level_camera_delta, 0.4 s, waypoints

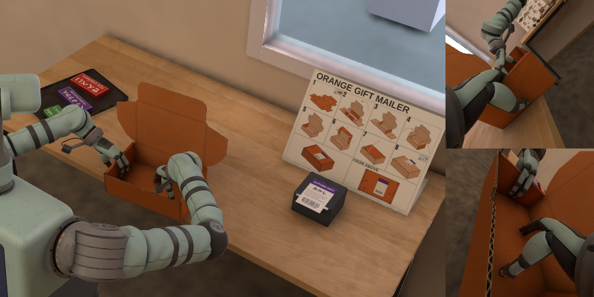R -91 1310 1326, -1 100 3, -49 -3 87, 81, tips 12 -8 103, 18 88 105, 3 88 106. L -229 1299 1380, 29 95 -13, -86 31 40, 6, tips 13 -30 103, 17 -48 104, 3 -49 104. Base. Camera 1323, 4 65 76, 100 -6 0

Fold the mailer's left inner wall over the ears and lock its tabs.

R501511500498500500499t501502500i500502500m501497501 L501502503500500500494t501491497i500506498m500501500 B500500500
